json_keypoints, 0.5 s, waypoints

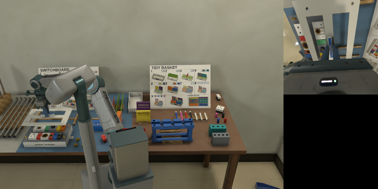R 510 357 128, 0 -1 -100, 95 -32 0, 11. Base. Camera -884 161 1064, 81 -24 -54, -30 -95 -2
{"arm": {"points": [509.6, 357.1, 248.1, 494.9, 361.4, 128.1, 524.4, 351.6, 128.1]}, "base": [0.0, 0.0, 0.000]}

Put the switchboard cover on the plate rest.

{"arm": {"points": [613.9, 341.6, 192.0, 605.2, 344.3, 71.9, 624.4, 337.9, 72.1]}, "base": [-0.1, 0.0, 0.000]}
